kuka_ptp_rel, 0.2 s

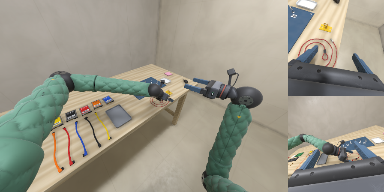R joints 17 14 19 144 -108 83 -6, 583 -242 309, 66 74 -8, 73 -67 -12, 110. L joints 86 25 -100 112 -139 49 61, 743 -165 81, 52 -53 -67, -72 -69 0, 110. Torso joints 601. Camera 147 0 572, 78 1 -63, 1 -100 0

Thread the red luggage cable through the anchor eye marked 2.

; hold
